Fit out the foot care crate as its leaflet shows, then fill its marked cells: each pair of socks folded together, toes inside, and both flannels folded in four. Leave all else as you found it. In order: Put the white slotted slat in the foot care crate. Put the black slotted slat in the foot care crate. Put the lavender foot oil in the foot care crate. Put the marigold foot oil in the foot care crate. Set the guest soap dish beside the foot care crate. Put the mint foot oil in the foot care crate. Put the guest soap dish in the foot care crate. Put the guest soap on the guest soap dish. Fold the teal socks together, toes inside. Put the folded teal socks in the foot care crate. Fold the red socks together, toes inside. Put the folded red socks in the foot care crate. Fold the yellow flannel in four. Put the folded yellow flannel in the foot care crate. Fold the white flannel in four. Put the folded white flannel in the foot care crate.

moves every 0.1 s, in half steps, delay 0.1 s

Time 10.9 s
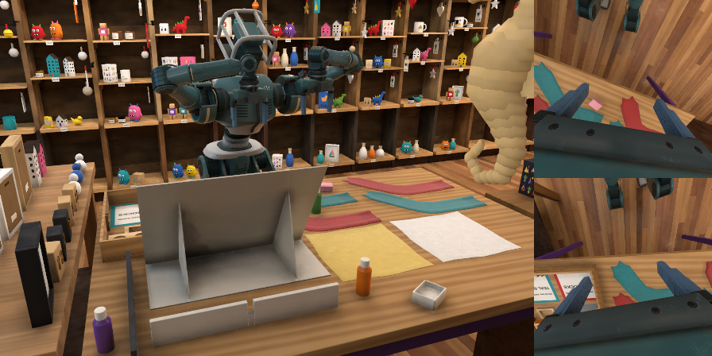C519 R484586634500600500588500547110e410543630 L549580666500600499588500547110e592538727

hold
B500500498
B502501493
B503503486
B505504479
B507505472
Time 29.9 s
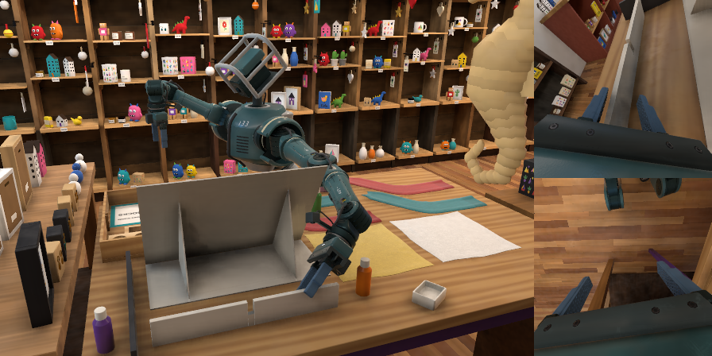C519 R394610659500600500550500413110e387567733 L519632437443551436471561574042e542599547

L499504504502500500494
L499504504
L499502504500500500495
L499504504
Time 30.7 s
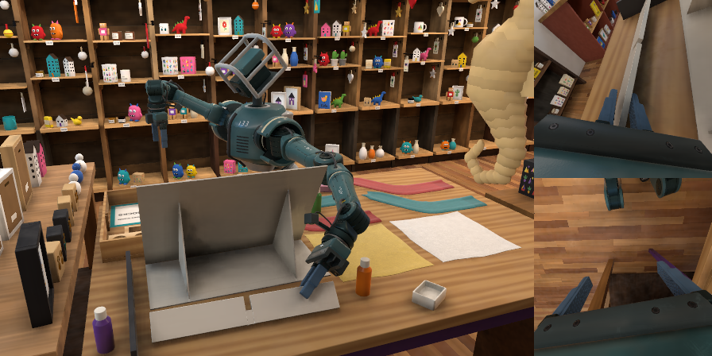C519 R394610659500600500550500413110e387567733 L519633439442551436471560575017e546599549

L499504504500500500494
L499502504
L499506504
hold
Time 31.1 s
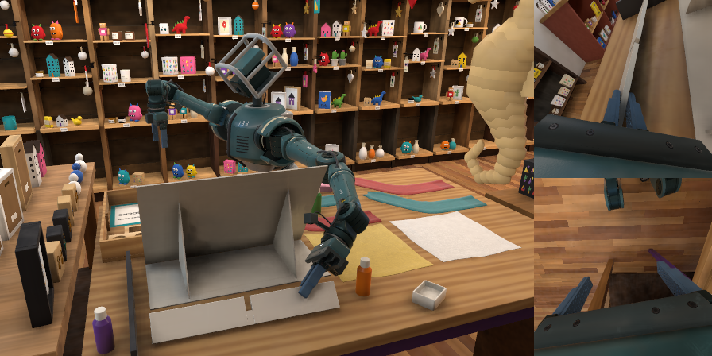C519 R394610659500600500550500413110e387567733 L518633440443551436471561574012e547599549

L498506502502500500497
hold
L498506502502500500494
L498506502502500502494
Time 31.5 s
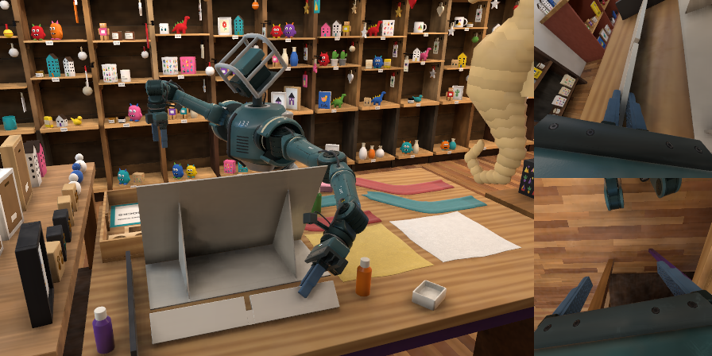C519 R394610659500600500550500413110e387567733 L518633440443551436472561574011e548599550

L498506500502500502495
hold
hold
hold
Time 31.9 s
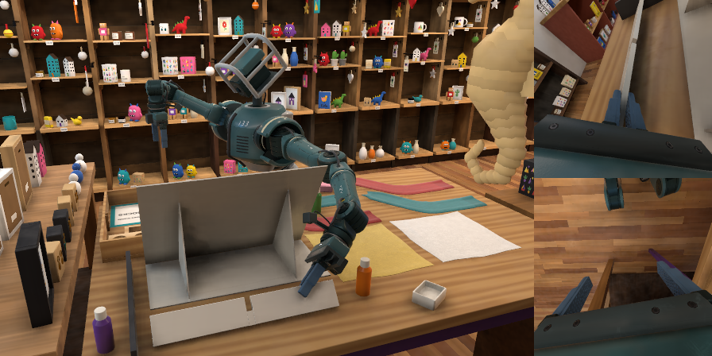C519 R394610659500600500550500413110e387567733 L518633440443551436472562574010e548599550

hold
L500500500
L500490502
L502482500
L502476500
L500478500
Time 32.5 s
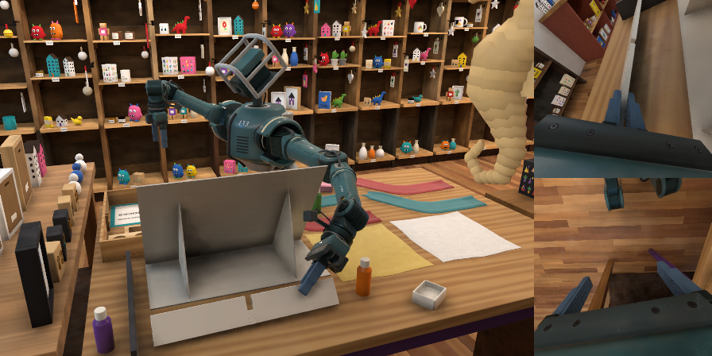C519 R394610659500600500550500413110e387567733 L519632440443552436472560574010e549599550

L500478502
L502478502
L502478500
L500486500
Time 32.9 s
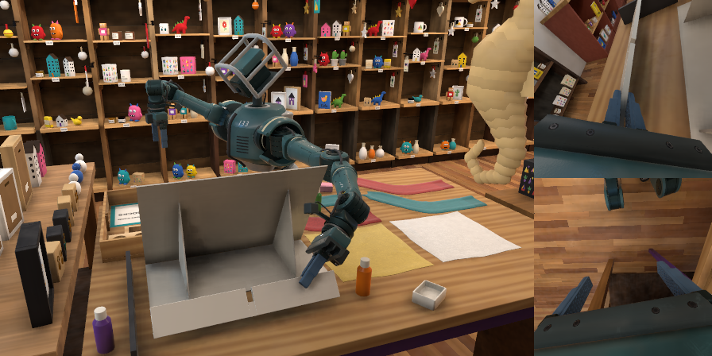C519 R394610659500600500550500413110e387567733 L519627440443552436472560574010e549598550

hold
hold
hold
R498498512500504500497 L510480502
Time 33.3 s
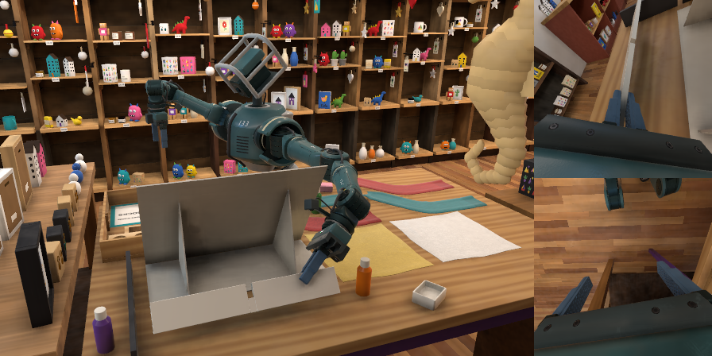C519 R394610659500600500550500413110e387567733 L519626440443552436472560574010e549598550

R496496525500506500494 L519462503
R495494531500506500500 L523450507498500502500
R493494531500508500497 L521454505
R492494529500508500500 L525456506
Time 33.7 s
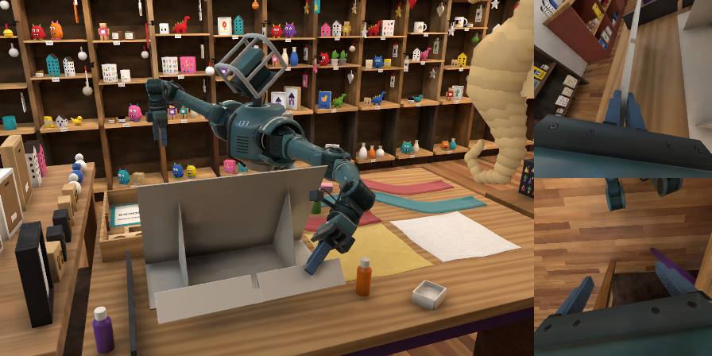C519 R393609664499600500547500412101e388568739 L523618441443552436471560574010e551597551

R495494531500508500497 L528458510
R495494531500508500500 L536462513
R494494529500508500497 L543466518
R494496529500506500500 L548468521
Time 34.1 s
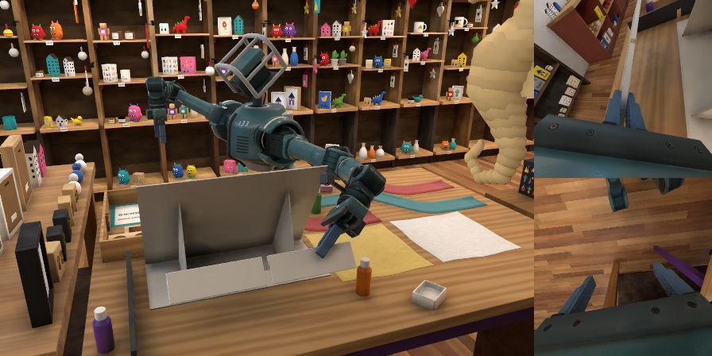C519 R392607671499600500541500409095e390570745 L530610444443551436471560574010e553596552

R495494531500506500497 L550470523
R493494531500508500500 L550470525
R492494529500508500497 L550470525
R494496529502508500500 L544462526
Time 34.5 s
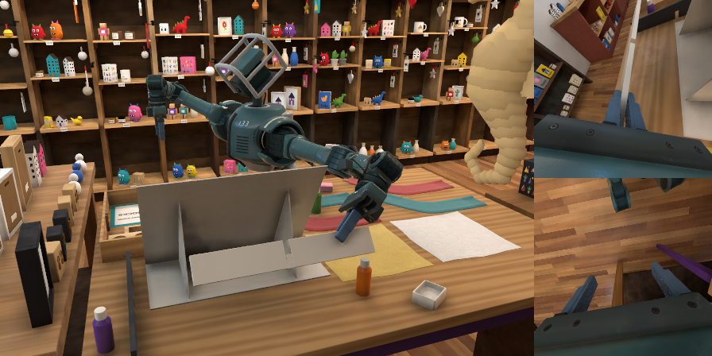C519 R390606677499600499536500407089e392572750 L540604449443551436471560574010e557596555

R494494529502508500497e512500525 L538454527
R494494529500508500500 L528444526500500502500
R494494529500506500497 L522436523502500502500e471490482
R496496525500506500500 L515444520e457490472
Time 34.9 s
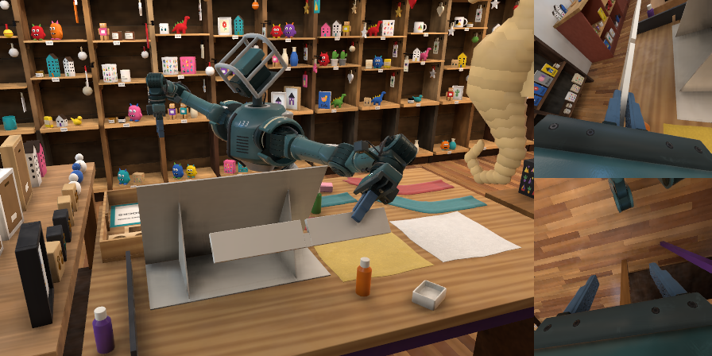C519 R389605682499600500531500405086e393572754 L547596454442551436471560575010e558595556

R495498519 L510456515e456488474
R496498515500504500500 L512464512500498502500e458480474
R496496515500504500497 L508460513
R495496521500506500500 L505448521502500502500
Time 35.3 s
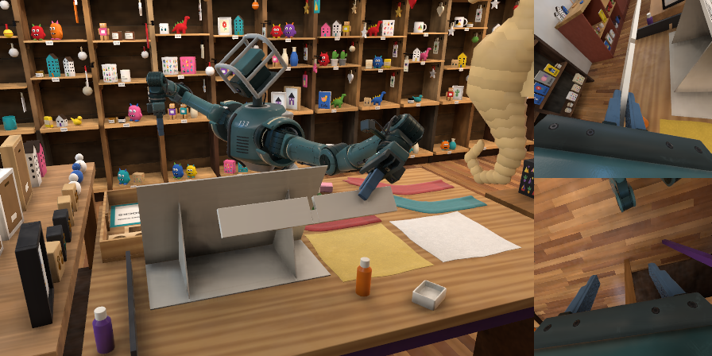C519 R388605687499600500528500404080e395574758 L550585458442552437471558576010e548591550

R496494527500506500497 L504432530504500501500
R495494531500506500500 L498424539507500503500
R495496531500508500497 L490428544509500505500e495456507
R494496529500508500500 L484434545511502506500e499462510
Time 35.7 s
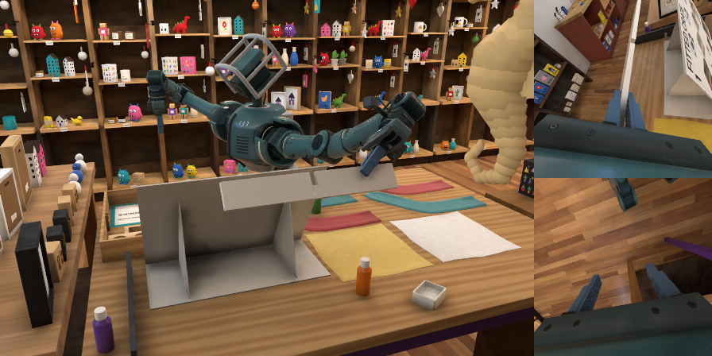C519 R387603693499600500523500403074e397576763 L550573465441554440470554578010e544580550

R492494529500508500497 L481436547511502506500e499466508
R493494531500508500500 L475446552513502506500e498484502
R494496529502508500497 L474458554513502506500
R497496521 L482470545511500504500e512508502
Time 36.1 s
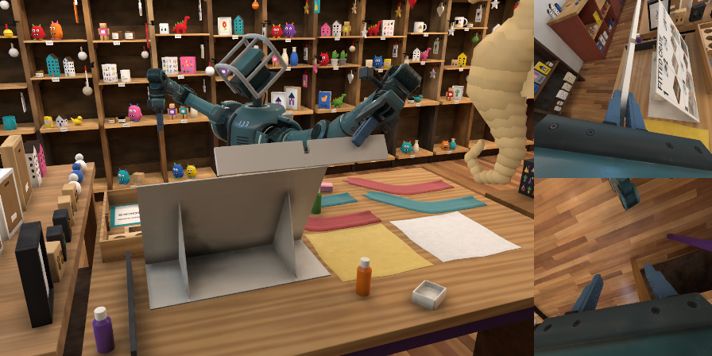C519 R385602699499600500517500402068e400578767 L546560475438557446469546583010e544576551

R498498512500502500500 L489484532507500503500e527516506
R497498509500502500500 L489500522507502503500e529520508
R497498509500502500500 L488504514505504503500e519516505
R497498509500502500500 L491502509503502504500e514508502
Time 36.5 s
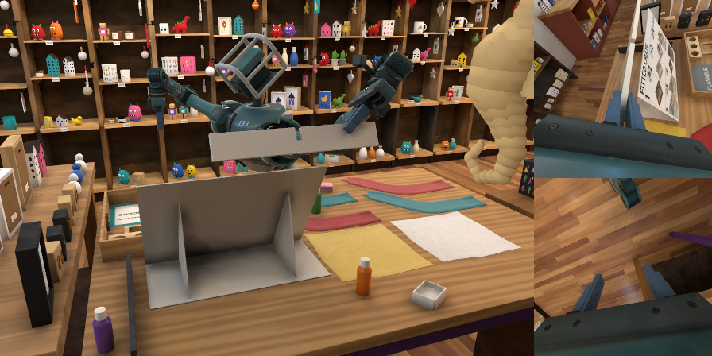C519 R385602702499600500515500401068e401579768 L543558482437559450469540586010e549580552

R499498508500502500500 L495498507
R499500506500502500500
R499500506500502500500
hold
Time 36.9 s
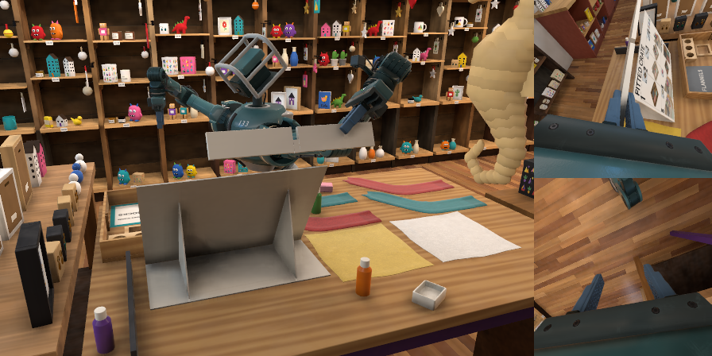C519 R385601703499600500514500401068e401579769 L542558483436559450469539587010e549581552

hold
hold
L465502507502502500500
L428504517502504502500
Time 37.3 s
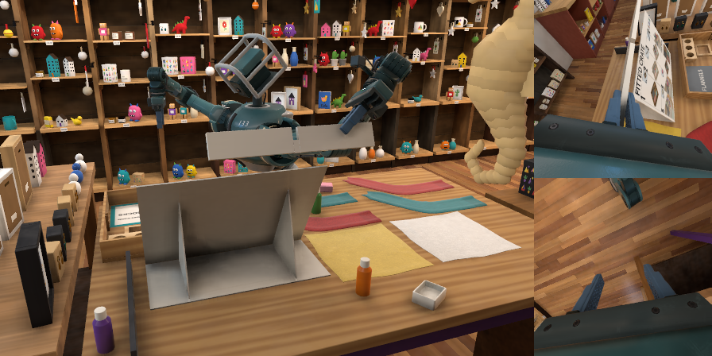C519 R385601704499600500514500401068e401579769 L539558483436559451469539587010e549582552

L410508521502504502500
L415510525502504502500
L419514528504504501500
L422518534505504503500
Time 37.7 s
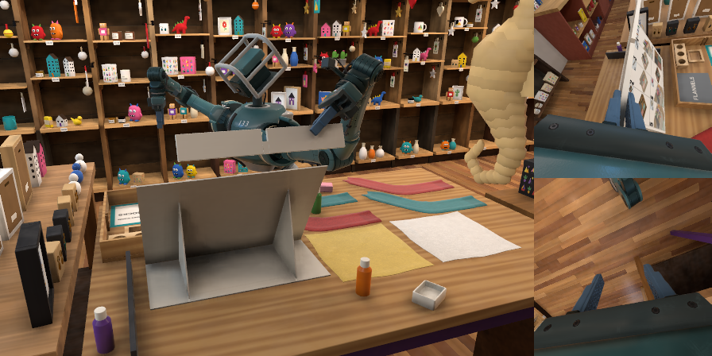C519 R385601704499600500514500401068e401579769 L522560488435560453471537588010e550591551

L427526541509502505500
L432534548513502506500
L437538552515502506500
L439540554515502506500
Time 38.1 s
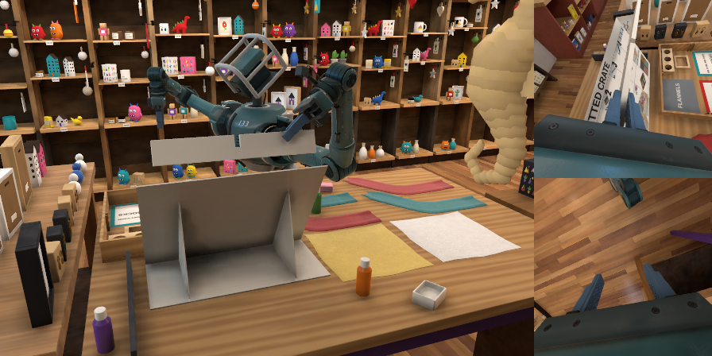C519 R385601704499600500514500401068e401579769 L507566498433562458471530591010e554599553

L441540553513500506500
L443542555513500506500
L448546556515502506500
L454550557515502506500
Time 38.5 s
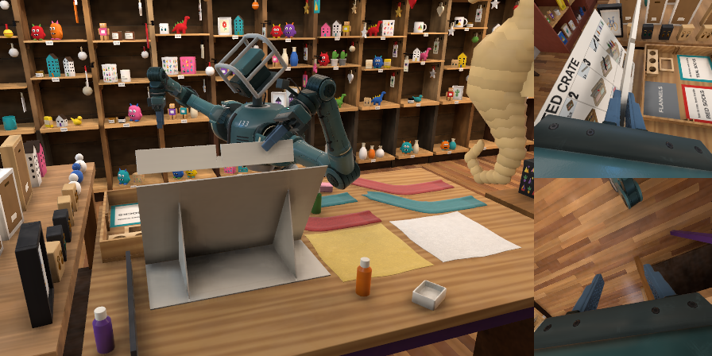C519 R385601704499600500514500401068e401579769 L497574507431563463470521593010e556604555

L458552559515500506500
L462552560515500506500
L462554560515500506500
L462554560513502506500e513534520
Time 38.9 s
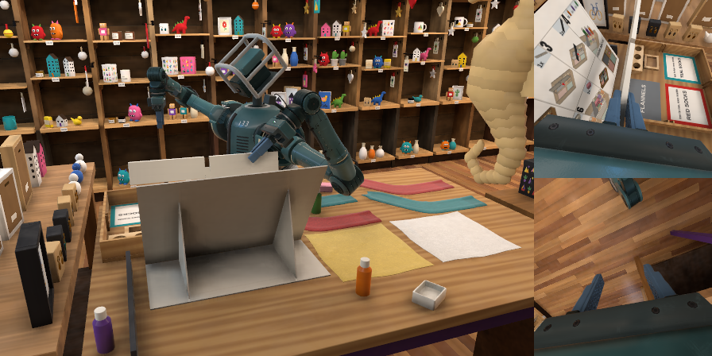C519 R385601704499600500514500401068e401579769 L487586521429564471469509595010e562613560

L462554560513502504500e511534519
L466550556513500504500e511528519
L479532535509500503500
hold
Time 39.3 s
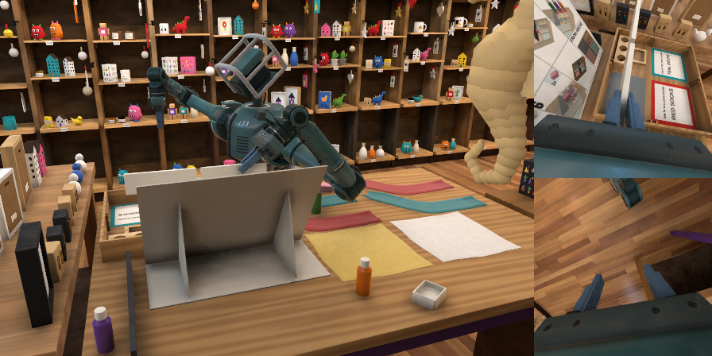C519 R385601704499600500514500401068e401579769 L480596532427565476469500595010e564618563

L500500502
L500498500500500502500
hold
hold
Le511490506
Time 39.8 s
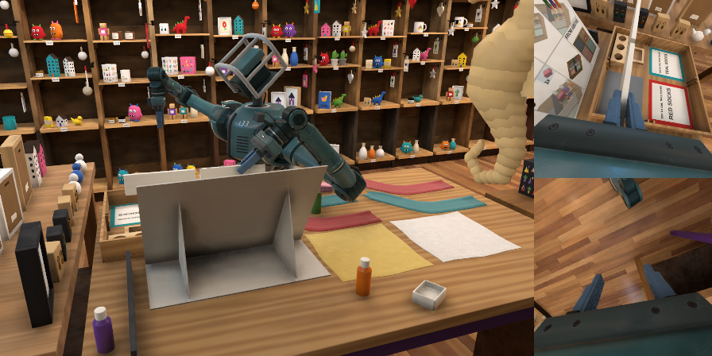C519 R385601704499600500514500401068e401579769 L480596532427564477469500595010e564618563

Le524478515
L500500500e525472517
Le523472517
R500500500 L498500500e523468517
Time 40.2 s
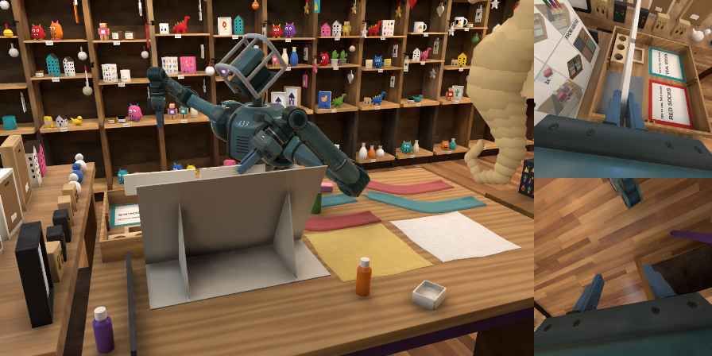C519 R385601704499600500514500401068e401579769 L480596532427564477469500595010e569613566

Le525468519
Le523468519
L502500500500500502500e521464521
Le522462523
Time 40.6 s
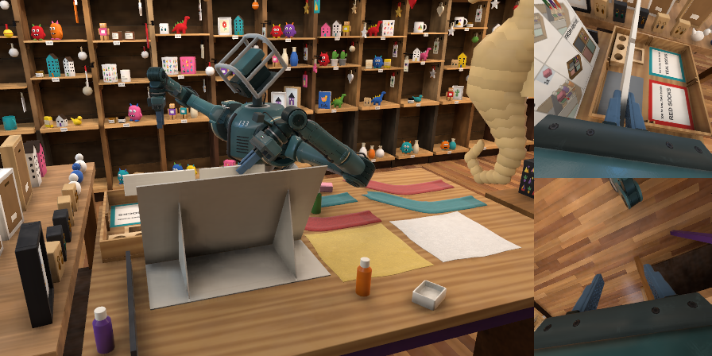C519 R385601704499600500514500401068e401579769 L480596532427564476469500595010e574606570

L500500500e522460523
Le520456523
Le516452524
Le516450528
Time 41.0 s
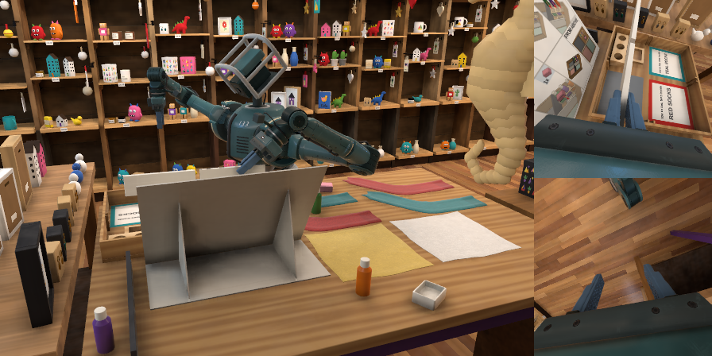C519 R384601704499600500514500401068e401579769 L480596532427564477469500595010e578597575

L500502500e515442530
Le513442530
L500500500500500502500e506444527
Le504444530
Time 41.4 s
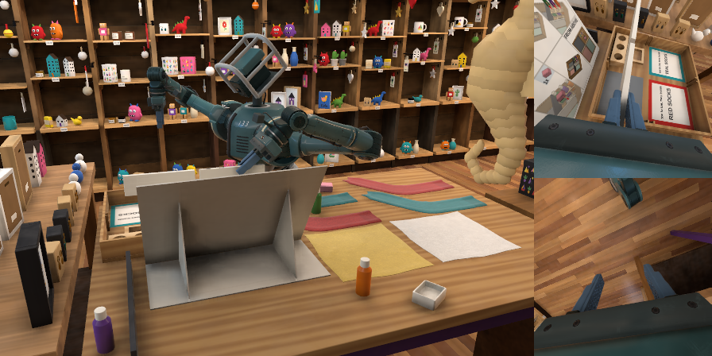C519 R385601704499600500514500401068e401579769 L480596532427564476469500595010e580585581

Le502444530
Le498444529
Le494442529
Le490442528
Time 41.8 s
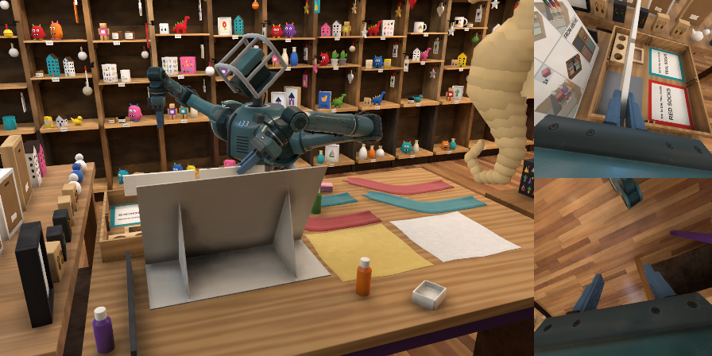C519 R385601704499600500514500401068e401579769 L480596532427564477470500595010e580573587

L502500500
hold
hold
hold
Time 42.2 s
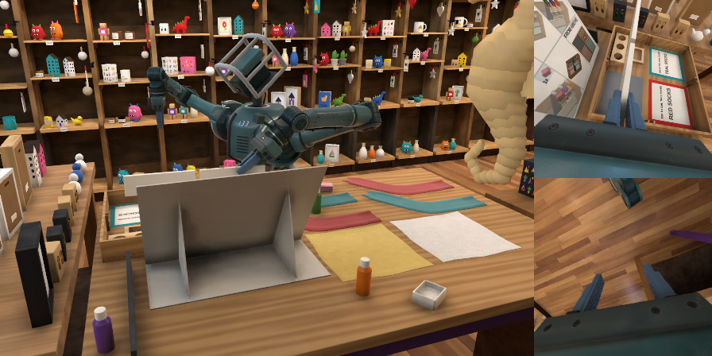C519 R385601704499600500514500401068e401579769 L480596532427564476469500595010e579569589

hold
Le501514492
Le505538479
Le506556471
L500498500e505570465
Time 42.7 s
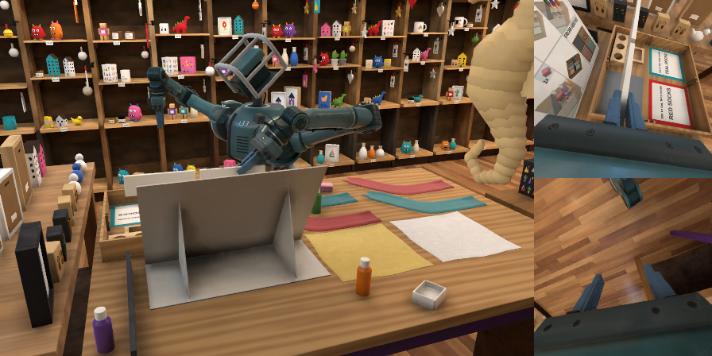C519 R385601704499600500514500401068e401579769 L480596532427564477470500595010e580571588

Le505594455
L498498500e496580458
L498498502e494558471
Le490554471
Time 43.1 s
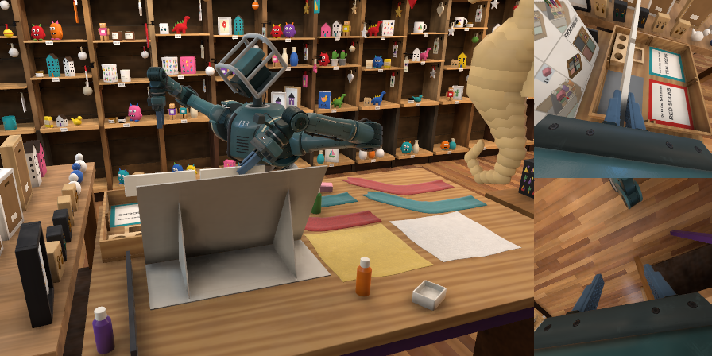C519 R385601704499600500514500401068e401579769 L480596532427564477469500595010e580588580

Le488550473
Le484550472
Re500500498 L500498500e482548472
Le485536480
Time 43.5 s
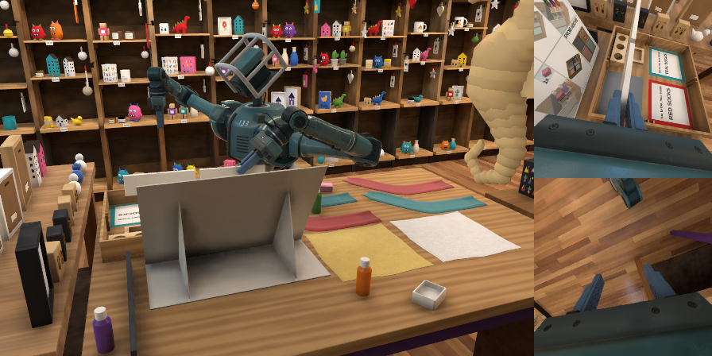C519 R385601704499600500514500401068e401579769 L480596532427564477469500595010e578598575

hold
hold
hold
L498500500
L496500501500502500500 B500500502
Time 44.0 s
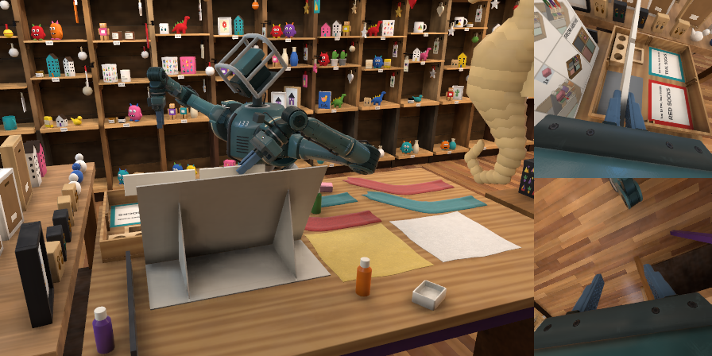C519 R385601704499600500514500401068e401579769 L480596532427564477469500595010e577600574

L494500501 B500499503
L492498499 B501499505
L490498499498502502500 B501498506
L488498500500504502500 B501498508
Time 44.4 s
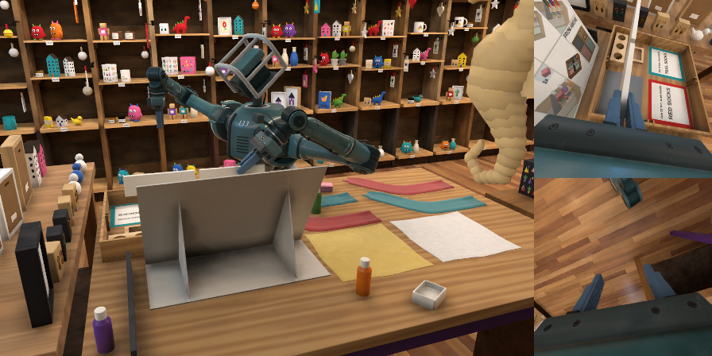C519 R384601703499600500515500401068e400579768 L480596532427565477469500595010e577599574

L486498500500504502500 B501498509
L484500500500504500500 B502498510
L482500499498506500500 B502497512
L480498499498506500500 B502497513
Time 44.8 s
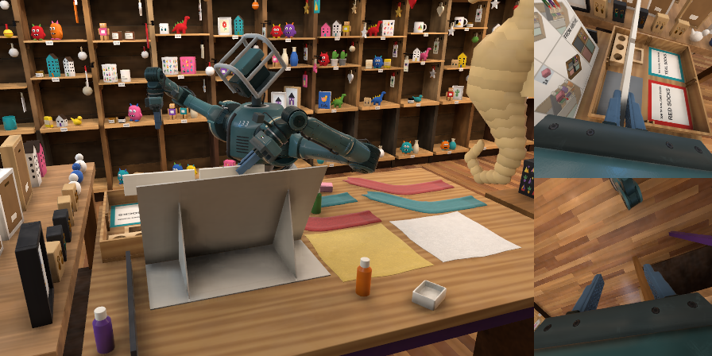C519 R382601700499600500517500402068e396579766 L479596532427565477470499595010e577599574

L478498499500506502500 B501496514
L476500500500506502500 B502496515
L474500502500506502500 B502496517
L470500500500506500500 B503496518
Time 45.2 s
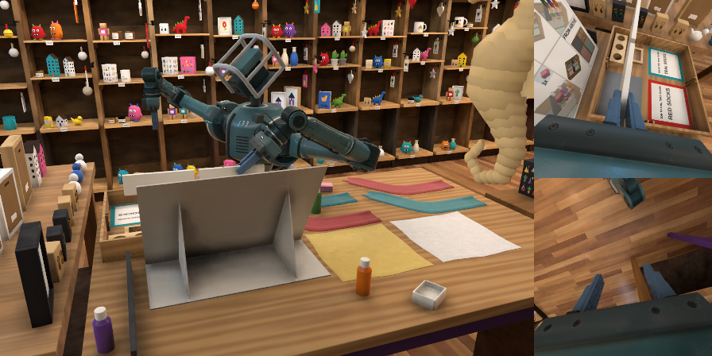C519 R380601696499600500522500402068e390579762 L479596532427564477470500595010e577598575

L470500500500508500500 B502496519
L468498501498508502500 B503495519
L468498501498508502500 B503495520
L465500499500508500500 B503495521
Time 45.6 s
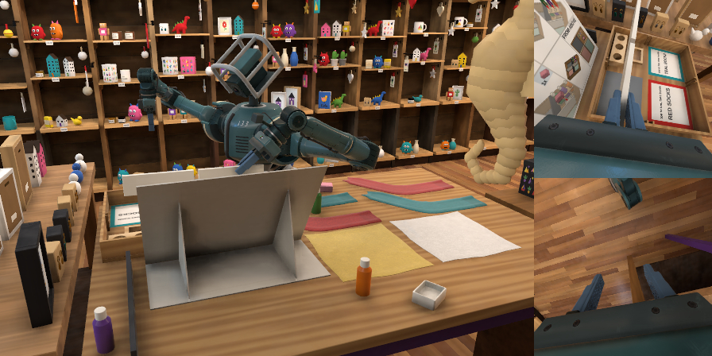C519 R377601691499600500527500404068e384579757 L479596532427564477470500595010e577597576

L465500499500510500500 B503495523
L465498499500510502500 B503494523
L464498501500510502500 B503494524
L462500502500510502500 B503494524
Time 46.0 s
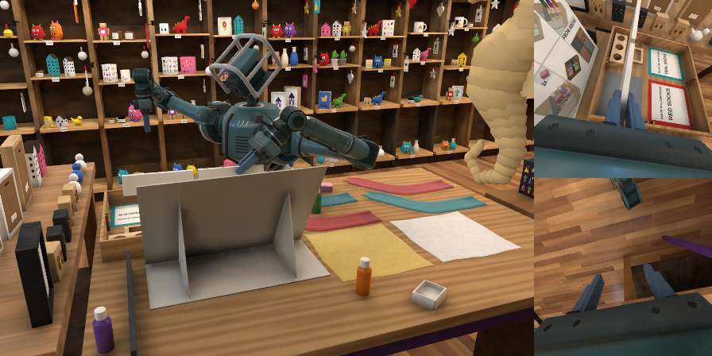C519 R374601684499600500533500406068e376579751 L479596532427564478470500596010e576596577

L462500500498510502500 B503494525
L460500500498510500500 B503494525
L460498500500510500500 B504494525
L460498500500510502500 B504494525
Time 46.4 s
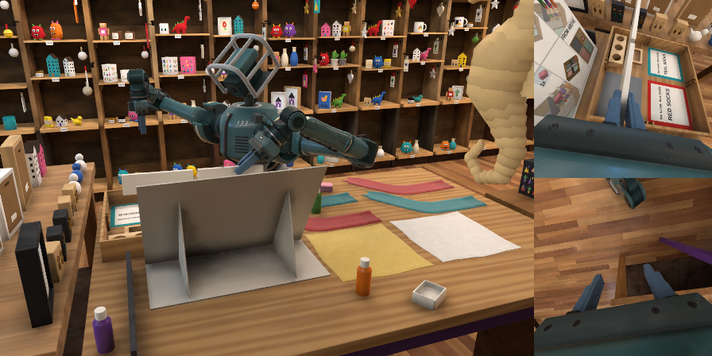C519 R371601677499600500539500408068e370579745 L479596532427564477471500596010e576596578

L460500500500510502500 B504494525
L462498502500510500500 B503494525
L460498500500510500500 B503494526
L460498500498510502500 B503494526
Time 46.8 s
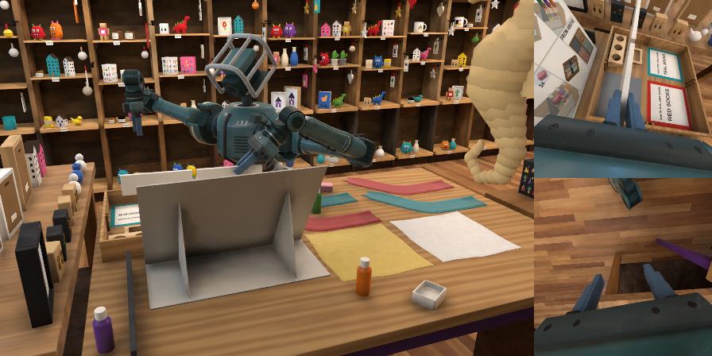C519 R369601669499600500547500412068e361579735 L478596532427565478471499596010e574595579

L462500500498510502500 B504494525
L462500502500510502500 B504494524
L462500500500510500500 B503494524
L462498502500510500500 B503494524
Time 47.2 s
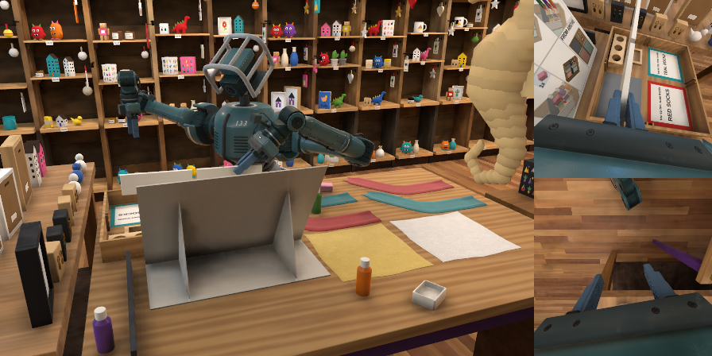C519 R367601661499600500553500415068e354579726 L478596532427564478471499596010e573595581

L464498501498510502500 B503494523
L464500501498510502500e477496481 B503495523
L466500501500508502500e477492481 B503495522
L467498499500508502500 B503495521
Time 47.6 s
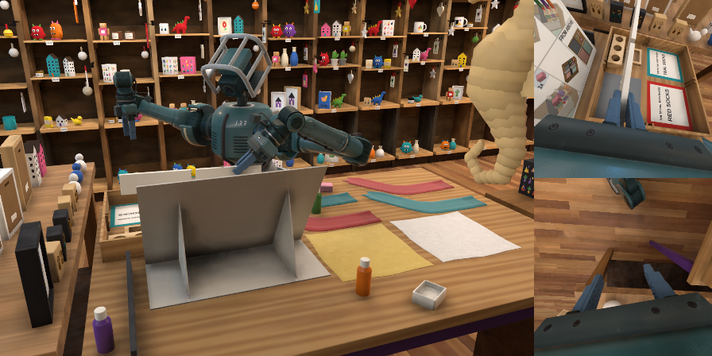C519 R366601653499600500559500419068e349579718 L478597532427564478471500596010e572595583

L468500501500508500500 B503495520
L470498500500508500500 B503495519
L472498500500506502500 B502495519
L472498500498506502500 B502496518
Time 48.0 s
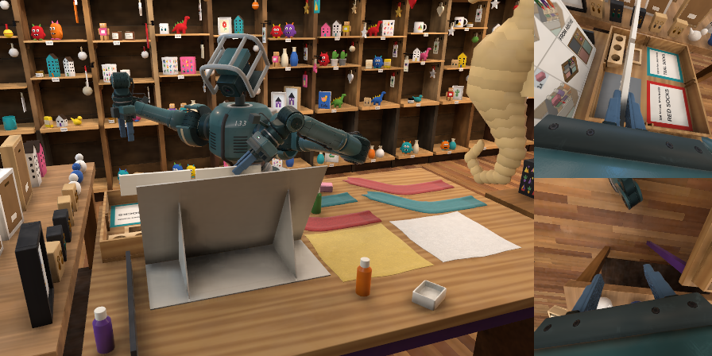C519 R365601647499600500564500423068e345579711 L477596532427565478471499596010e571594585

L476498500498506500500 B502496516
L478500499500506500500 B502497514
L478500501500506502500 B502497513
L480500501500506502500 B502497513
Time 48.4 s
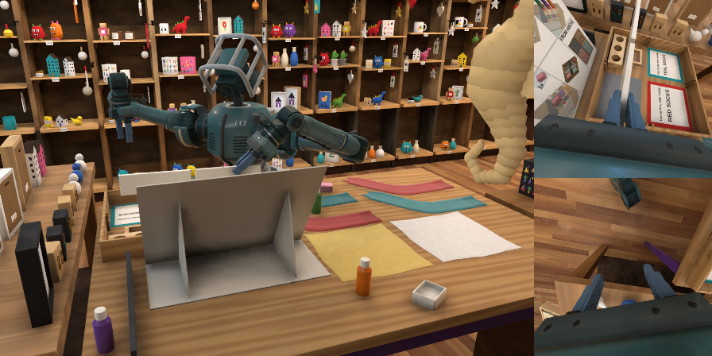C519 R365601642500600500567500426068e342579705 L477596532427565478471500596010e570594586

L484498498 B502497512
L484498500500504500500 B501497510
L488498502 B501498508
L490500501500504502500 B501498507
